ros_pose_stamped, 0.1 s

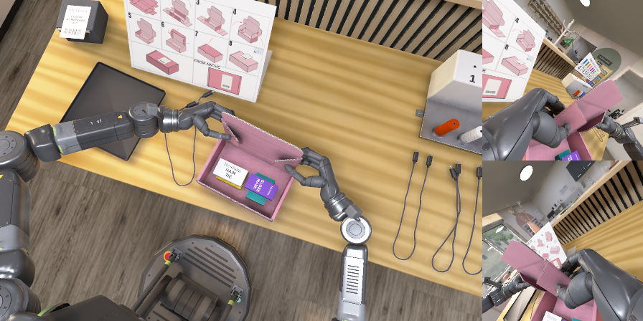R 550 -80 1020, -17 97 -17, 98 17 0, 14, tips 15 34 121, 22 62 124, 4 63 124, -13 62 122, -27 63 109. L 542 90 1022, -9 -98 -17, -100 9 0, 14, tips 15 -33 122, 21 -62 125, 4 -63 124, -13 -62 122, -28 -63 110. Base. Camera 333 -74 1823, 19 12 -97, 50 -86 -1
right_pose: {position: {x: 0.5498, y: -0.0803, z: 1.0199}, orientation: {x: -0.493, y: -0.587, z: -0.413, w: 0.492}}
right_gripper: {position: 0.0141}
right_thumb: {thumb_x: 0.0147, thumb_y: 0.0336, thumb_z: 0.1215}
right_index: {index_x: 0.0216, index_y: 0.0625, index_z: 0.1242}
right_middle: {middle_x: 0.0044, middle_y: 0.0630, middle_z: 0.1239}
right_ring: {ring_x: -0.0130, ring_y: 0.0623, ring_z: 0.1222}
right_little: {little_x: -0.0272, little_y: 0.0628, little_z: 0.1093}
left_pose: {position: {x: 0.5423, y: 0.0899, z: 1.0220}, orientation: {x: 0.516, y: -0.563, z: 0.436, w: 0.476}}
left_gripper: {position: 0.0140}
left_thumb: {thumb_x: 0.0148, thumb_y: -0.0335, thumb_z: 0.1218}
left_index: {index_x: 0.0209, index_y: -0.0623, index_z: 0.1246}
left_middle: {middle_x: 0.0041, middle_y: -0.0626, middle_z: 0.1240}
left_ring: {ring_x: -0.0125, ring_y: -0.0622, ring_z: 0.1220}
left_little: {little_x: -0.0275, little_y: -0.0629, little_z: 0.1097}
base: {forward: 0.0000, left: 0.0000, turn_left: 0.000}

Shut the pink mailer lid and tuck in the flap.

right_pose: {position: {x: 0.5480, y: -0.0901, z: 1.0198}, orientation: {x: -0.506, y: -0.576, z: -0.423, w: 0.484}}
right_gripper: {position: 0.0336}
right_thumb: {thumb_x: 0.0157, thumb_y: 0.0186, thumb_z: 0.1245}
right_index: {index_x: 0.0206, index_y: 0.0734, index_z: 0.1252}
right_middle: {middle_x: 0.0044, middle_y: 0.0730, middle_z: 0.1249}
right_ring: {ring_x: -0.0120, ring_y: 0.0753, ring_z: 0.1212}
right_little: {little_x: -0.0272, little_y: 0.0728, little_z: 0.1093}
left_pose: {position: {x: 0.5397, y: 0.0992, z: 1.0229}, orientation: {x: 0.529, y: -0.552, z: 0.446, w: 0.467}}
left_gripper: {position: 0.0325}
left_thumb: {thumb_x: 0.0158, thumb_y: -0.0205, thumb_z: 0.1238}
left_index: {index_x: 0.0209, index_y: -0.0743, index_z: 0.1246}
left_middle: {middle_x: 0.0041, middle_y: -0.0737, middle_z: 0.1250}
left_ring: {ring_x: -0.0125, ring_y: -0.0762, ring_z: 0.1210}
left_little: {little_x: -0.0275, little_y: -0.0739, little_z: 0.1097}
base: {forward: -0.0001, left: 0.0000, turn_left: 0.000}
